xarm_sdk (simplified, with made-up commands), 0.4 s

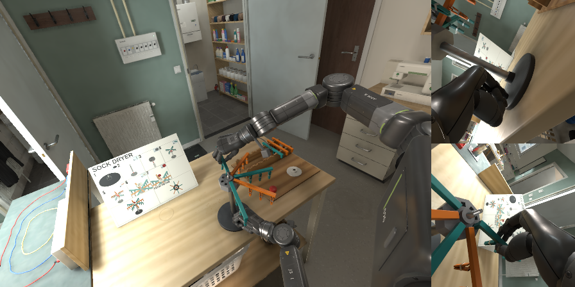R 560 -124 257, 45 -8 -89, 60 77 23, 8, tips 15 35 124, 24 57 125, 6 58 125, -10 43 56, -22 42 50. L 459 -29 20, 63 22 -74, -75 41 -52, 0, tips 21 -44 80, 17 -51 125, 6 -43 75, -10 -40 66, -22 -38 60. Base. Camera 168 351 758, 55 -62 -56, -81 -57 -15
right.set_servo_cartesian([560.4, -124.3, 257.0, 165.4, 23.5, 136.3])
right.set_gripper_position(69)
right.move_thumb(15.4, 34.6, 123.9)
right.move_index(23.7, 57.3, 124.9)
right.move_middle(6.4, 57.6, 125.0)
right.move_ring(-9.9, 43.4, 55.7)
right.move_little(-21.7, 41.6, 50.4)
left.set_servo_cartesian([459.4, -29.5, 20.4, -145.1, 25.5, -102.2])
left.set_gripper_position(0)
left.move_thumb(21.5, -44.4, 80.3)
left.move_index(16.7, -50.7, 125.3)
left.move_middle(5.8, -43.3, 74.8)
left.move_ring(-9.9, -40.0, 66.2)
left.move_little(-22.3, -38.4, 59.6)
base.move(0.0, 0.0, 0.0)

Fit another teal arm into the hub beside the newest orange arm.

right.set_servo_cartesian([563.6, -124.2, 246.8, 171.4, 19.7, 138.7])
right.set_gripper_position(0)
right.move_thumb(16.7, 50.3, 118.3)
right.move_index(22.2, 50.0, 122.9)
right.move_middle(5.4, 49.9, 121.3)
right.move_ring(-10.3, 42.8, 55.9)
right.move_little(-21.3, 41.6, 50.4)
left.set_servo_cartesian([458.4, -28.0, 11.5, -146.2, 25.6, -102.6])
left.move_thumb(21.4, -44.5, 80.4)
left.move_index(17.7, -47.5, 123.2)
left.move_middle(5.7, -43.3, 75.6)
left.move_ring(-10.1, -40.2, 65.9)
left.move_little(-22.3, -38.4, 59.5)
base.move(0.0, -0.1, 0.0)
